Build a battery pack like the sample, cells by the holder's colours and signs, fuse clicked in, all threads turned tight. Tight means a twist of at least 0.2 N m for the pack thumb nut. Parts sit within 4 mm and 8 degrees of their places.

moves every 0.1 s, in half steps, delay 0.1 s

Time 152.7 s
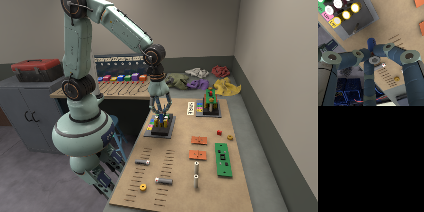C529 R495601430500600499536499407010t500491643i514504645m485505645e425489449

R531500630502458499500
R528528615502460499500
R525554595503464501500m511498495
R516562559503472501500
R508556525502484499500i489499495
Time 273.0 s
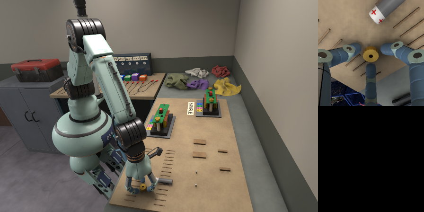C529 R473641355500600500511500401035t500474647i522513646m478513646e441514405

Rt500505498i494496498m506497498
Rt500505500i496498500m504498500
hold
Ri498499501
Rt500498500i497498500m499501500
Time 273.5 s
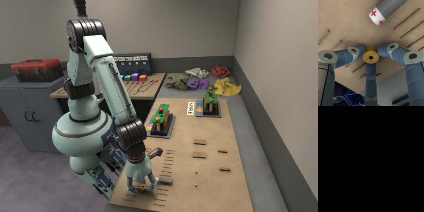C529 R473642355500600500511500401022t500481647i517510646m483510647e441515405

Rt500503499i498499499m502498499
Rt500507497i494496497m507496497
Rt500506498i495497497m507496497
Rt500505498i494496497
Rt500506497i493496496m507496496
R500498500t500507497i491495496m509495496
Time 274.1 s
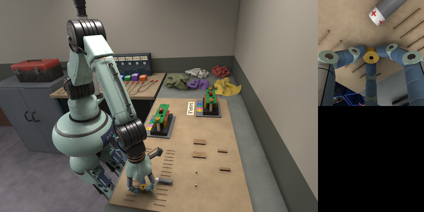C529 R474642355500600500511500401020t500482646i515509646m484510646e441515405

R500486500500498500500
R500470504500488500500
R504446525500452500500
R510428551500412500500
R514430573498392501500
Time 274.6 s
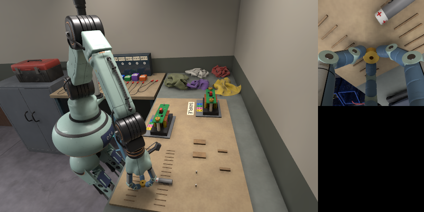C529 R474635357500600500527500404019t500483646i515509646m484509646e439511408

R519442587498386501500t500508496i490494494m511495495
R521450597501382502500t500509496i488493494m512494494
R520458599501384502500t500510496i488493493m513493494
R521464601500384500500
R522468603500384500500
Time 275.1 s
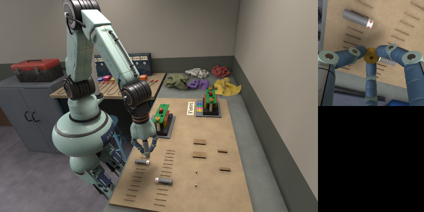C529 R479620381500600499597500478018t500483646i515509646m485509646e433498427

R522472603501384502500m512494494
R521474606501382502500
R522476607501382502500
R522478607501382502500
R523482605502384499500
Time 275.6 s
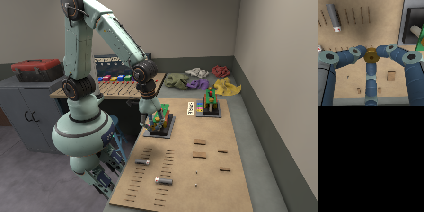C529 R485612410500600499564501577018t500483646i515509646m485509646e427491442

R523484605502384499500
R522484607500382500500
R522486607500384500500
R522488607503384501500
R524490606501384502500
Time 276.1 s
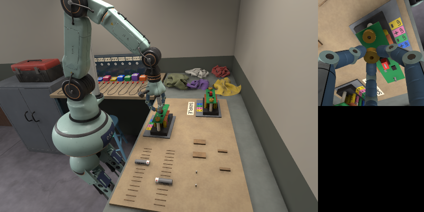C529 R491607439500600499460501591018t500483646i515509646m485509646e424489450

R524494606500386500500
R522498603502390499500
R519508578502416499500
R512520547502446499500
R506520521503474501500
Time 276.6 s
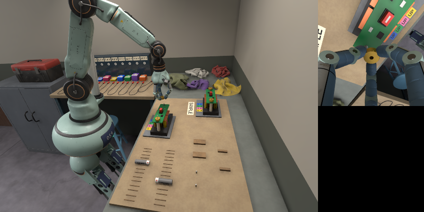C529 R496607466500600499401500516018t500483646i515509646m485509646e428490457

R501516506t500508496i489494495m511496495
R500508500t500506497i491496496m509497496
hold
hold
R504508500504508498500
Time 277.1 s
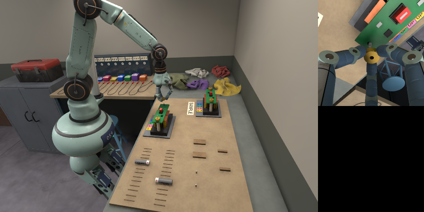C529 R497610468500600500400500504019t500483646i515509646m485510646e431491457

R507518501505514497500
R504522500
R500522500500504500500
R497518499
R500514500
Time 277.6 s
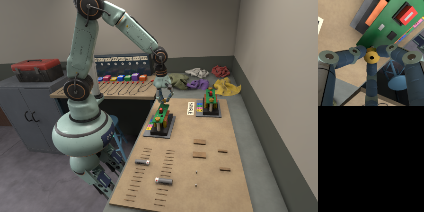C529 R498614469501600502401501511019t500483646i515509646m485510646e434493457

R500514500
R500514500t501506497i490495495m509495495
R500514500t501507497i488494494m510495495
Rt501509496i487494494m511494495
Rt501510496
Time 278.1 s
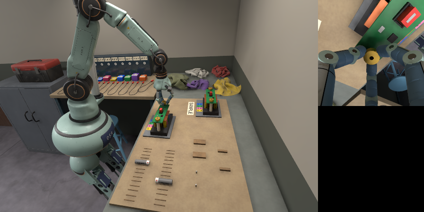C529 R498617469501600502401501511018t500483646i516509645m486509644e435493458

Rt501510496i487495495
R500508500t501510496
R500500500t501509496m510495496
R500488500
R500480500t501509496i485493493
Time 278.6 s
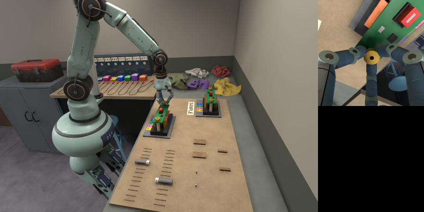C529 R498616468501600502401501511018t500484646i516509646m485510645e434493458

R500476500t501507497i487494494m509495496
R500484500t501505498i489495495m508496497
Rt501505498
Rt501505498i490494495
Rt501506498
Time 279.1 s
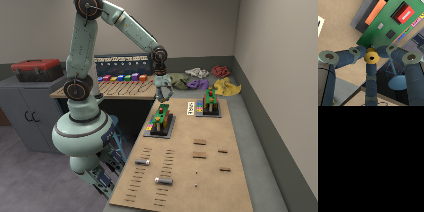C529 R498612469501600502401501511019t500483646i515510646m484510646e432492457

hold
R499504498496500497500
R501510497491500496500
R499512498
R500512500496500497500
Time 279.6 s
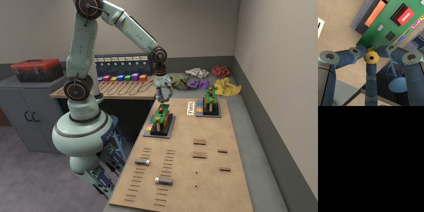C529 R498613468503600499401503511019t500483646i515510646m484510646e432492458

R500512500499500498500
R500512500
R500514500
R500514500
R500514500t501507496i489494494m510497496
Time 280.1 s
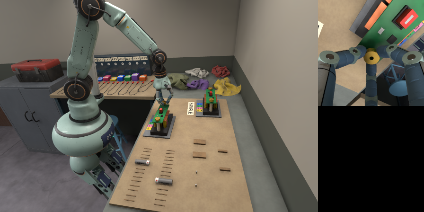C529 R498616468504600498401504511019t500483646i515509646m485509645e434493458

Rt501508496i488494494m511497496
Rt501509495m512496495
Rt501509496
R500508500t501509496
R500500500t501509496m511496496
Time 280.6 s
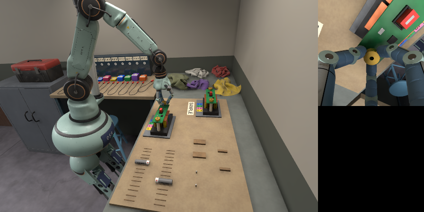C529 R498617468504600498401504511018t500484645i515509645m485509645e434493458

R500490500
R500480500t501509496i487493493
R500476500t501505498i490494495m508497497
R500484500t501505498
Ri489494495
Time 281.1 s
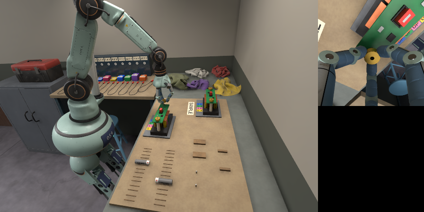C529 R498613468504600498401504511019t500484646i515510646m485510646e431492458

R500500500t501505498
hold
hold
R500504504
R501508506498500501500
R500512504
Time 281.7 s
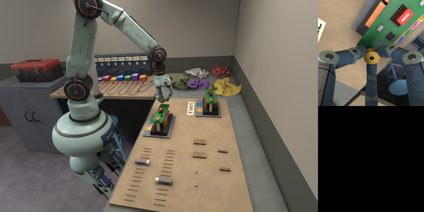C529 R498613468504600498401504511019t500483646i515510646m485510646e432492458

R501512502
R500512500
R500512500
R500514500
R500514500
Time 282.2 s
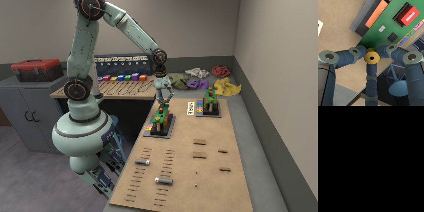C529 R498616469503600497401504511019t500483646i515510646m485510646e434493459

R500514500t501506498i489494495m510497496
Rt501508497m511497495
Rt501509496i488494495m513496495
Rt501509496m512496495
R500508500t501509496
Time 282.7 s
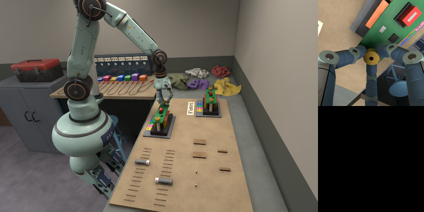C529 R498617469504600497401504511018t500483646i515509645m486510645e435493459

R500500500t501509496
R499490498
R499482498t501509496i486494493
R500476500t501505498i489495495m508497497
Rt501504498
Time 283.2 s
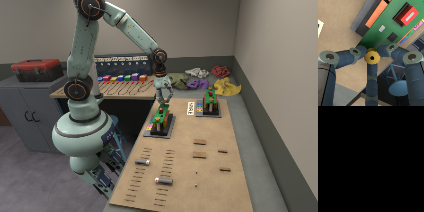C529 R498615469503600497401504511019t500484646i516510646m486511645e433493458

Rt501504498i488494494
R500500500t501505498
hold
hold
R498510501
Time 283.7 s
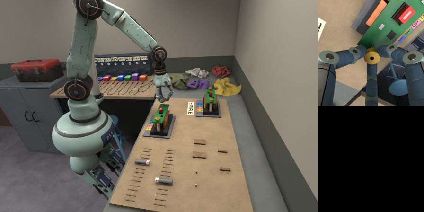C529 R498613469503600497401504511019t500484646i515510646m485511646e432492458

R499518503
R501518502
R501514502
R500514500
R500514500
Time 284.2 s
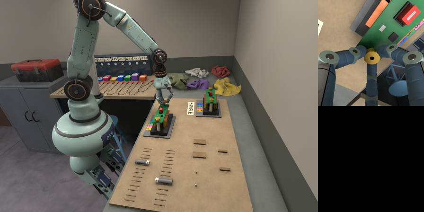C529 R498616469503600497401504511019t500484646i515510646m485511646e434493459

R500514500t501506497i490495496m510496496
Rt501508497m511496495
Rt501509496i488494495m513496495
Rt501509496m512496495
R499508498t501509496
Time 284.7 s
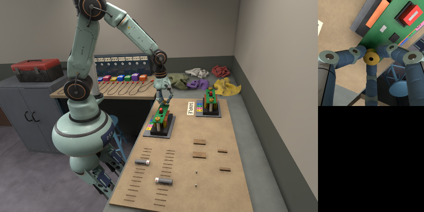C529 R498617469504600497401504511018t500484646i515509645m485510645e435493459

R499500498t501509496
R499490498
R500482500t501509496i487493494
R500476500t501505498i489495495m508497497
Rt501504498
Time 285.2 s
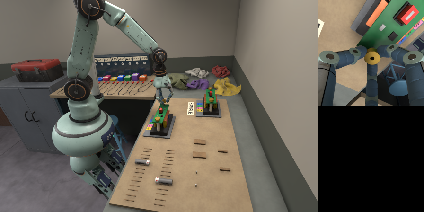C529 R498614469503600497401504511019t500484646i516510646m486511646e433493459

R500494500t501504498i488494495
Rt501505498
R500500500
R500502500502500499500
R500504496504500498500
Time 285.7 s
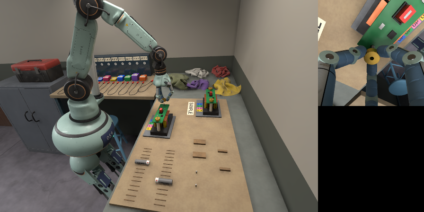C529 R498613469503600497401504511019t500484646i515510646m485511646e432492458

R498508492504500496500
R499512494
R499514498
R501514502
R501512502
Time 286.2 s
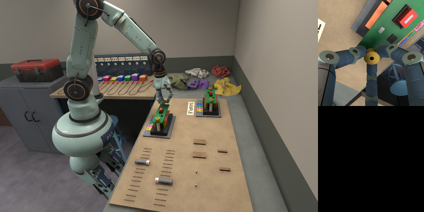C529 R498616468505600499401505511019t500484646i515510646m485511646e432492458

R500512500
R500516500
Rt501507497i487493494m511497496
R500512500t501508496i488494494m512496495
Rt501509496i486492492
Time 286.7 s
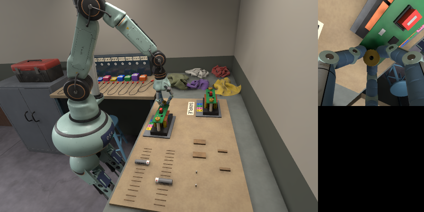C529 R498618468505600499401505511017t500484646i514510646m488510645e434493458

Rt501509496m507495496
Rt501507497i491493495m505496497
Rt500502499i497498499m502499499
Rt500499500i501501500m499501500
Rt500497500i503501500m497502500
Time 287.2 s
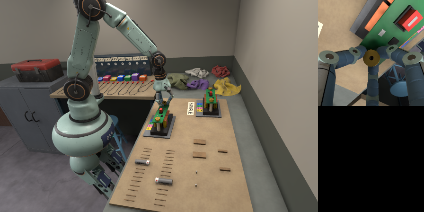C529 R498618468505600499401505511017t500483646i514511646m489511645e435493458

Rt500495500i504502500m496502500
hold
hold
Rt500498500i502500500m497500501
Rm496499501
R497498499501492506500i502499501m496499502
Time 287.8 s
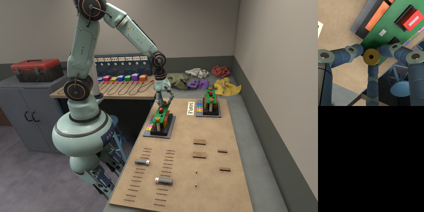C529 R498618468506600499401506511027t500478646i519513646m484513645e435493458

R496498500501486511500t500504501i498497501m501496502
R497500499500490509500m502497501
R500500500t500504500i496497500m504496500
Rt500505500i495497500m504497500
Rt500503499i497498499m503498499
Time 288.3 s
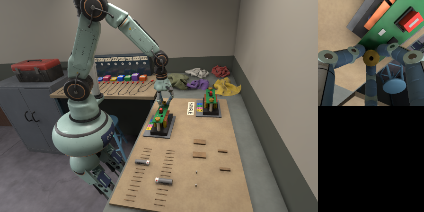C529 R498618468500600500400500505022t500481647i517510647m484509647e436494458

Rt500505497i493496496m507496496
Rt500508496i489494494m511494494
Rt500509496i489493494m511494494
Rt500509496
hold
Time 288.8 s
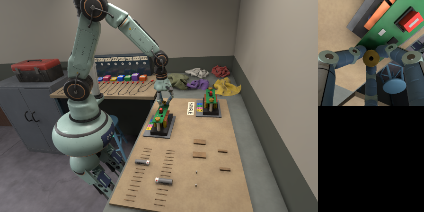C529 R498618468500600500400500505016t500483646i515509646m487508646e436494458

Rm509494495
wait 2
R500500500500550500500
R500500500500600500500
R500500500502616499500
R501500502502618499500
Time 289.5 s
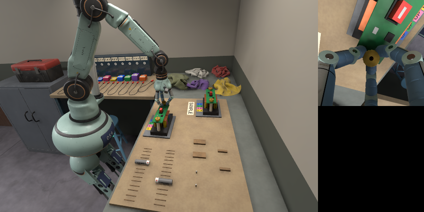C529 R497618468500600500413500550016t500484646i515508646m487508646e436494458

R503500501501620502500
R503500501501620502500
R504500500500620500500i488494494m507494496
R504498500500620500500
R504500500502620499500
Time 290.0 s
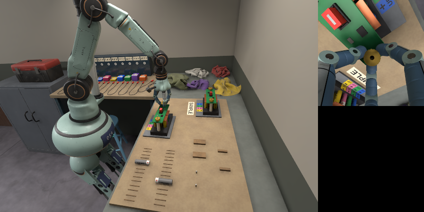C529 R497618468500600500496500600016t500484646i517507646m489508645e436494458

R507500501502620499500i486496494m505494497
R506500499500618500500
R506500499500620500500
R508500498502620499500t501508496i484497493m503495497
R507500496502618499500
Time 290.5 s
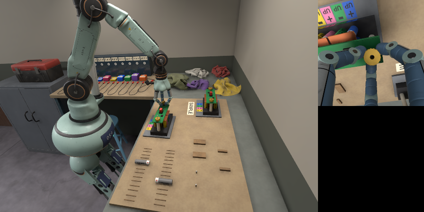C529 R497618469499600500588501547016t500484646i518507646m489506645e436494458

R506500495500620500500
R506498495500620500500t501510496m504498498
R505498493500620500500
R504500491500620500500
R503500492500618500500
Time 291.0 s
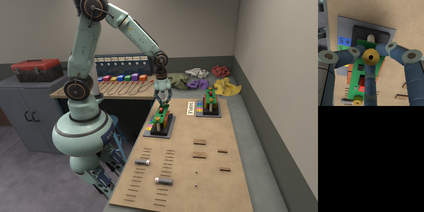C529 R497618469500600500574501432016t500482646i517506646m488505645e437494458

R503500492500620500500
R501500493500618500500
R498500492500618500500
R496500493500618500500
R497500495501620502500t501508497i491496496m505500498
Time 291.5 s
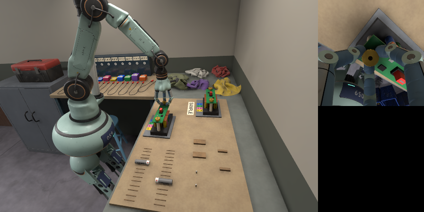C529 R498618469500600501471501404016t500482646i514508645m486504646e436494458

R497500495501620502500t500503499i497498499m502500499
R496500497499602503500t500498500i502500500m499500500
R497500499498520501500t500496500i504501500m498501500
R499500498499432498500t500495500i505502500m497502500
R499500498499388498500m497502500
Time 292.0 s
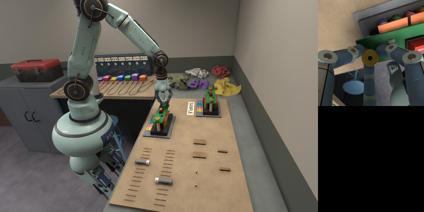C529 R498618468500600500416500445020t500480647i516509646m484505646e436494458

R500500500498380501500i502501500m496503500
R502500499498382501500i501501500m497504500
R502500499500380500500
R500500500500380500500i501501501
R500500500499380498500
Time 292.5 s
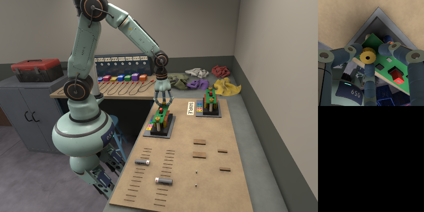C529 R498618468500600500509500400029t500476647i519511646m480509646e436494458

R500500500499382498500
R500500500500382500500
R501500502500380500500m500501501
R503500501500382500500
R500500500497382499500m500502500
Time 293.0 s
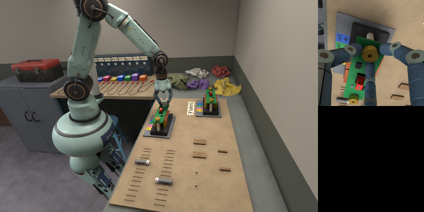C529 R498618468500600501597500476031t500476647i520512647m479511646e437494458

R500500500497380499500m500501500
R501500502500380500500
R501500502500382500500
R498500501499382498500i501500500
R498500501497382499500
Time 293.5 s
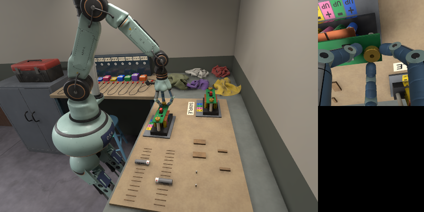C529 R498618468500600500572500569031t500476647i520512647m480512647e437494458

R500500500498380501500
R500500500500380500500
R499500498500382500500
R497500499499380498500
R500500500499382498500
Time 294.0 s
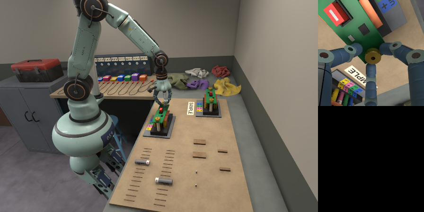C529 R498618468500600500469500595031t500476647i521512647m480512647e436494458

R500500500499382498500t500505500i495498500m504498500
R500500500497380499500
R499500498497390499500t500505500m504497500
R500500500500430500500t500505500i495497500m501500500
Rt500501499i498499499m504499498
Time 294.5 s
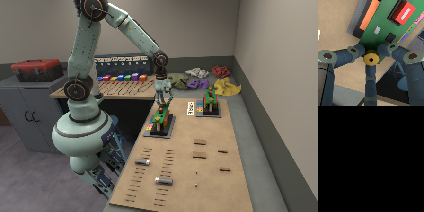C529 R498618468500600500400500509023t500481647i517510647m480509647e436494458

R499500498500496500500t500504498i494497497m509498496
Rt500505497i493496496m512496495
Rt500503499i497498498m507498498
Rt500501500i499500500m502500500
Rt500498501i502501501m498501501
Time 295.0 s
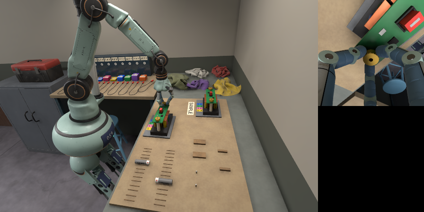C529 R498618468500600500400500504021t500483646i515509646m480508647e436494458

Rt500496500i504502501m497502500
Rt500495500i505503500m496503500
hold
Rt500497500m499501500
Rm502501499
Ri501500500
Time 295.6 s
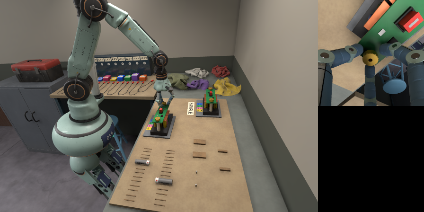C529 R498618468500600500400500505032t500477646i520512646m477511647e436494458

R497500504
R496500506t500504500i496498500m506498500
R497500504i496498500m509496500
Rt500504500i496498500m504498500
Rt500504500i496498500m505497500
Rt500499500i496498500m500500499
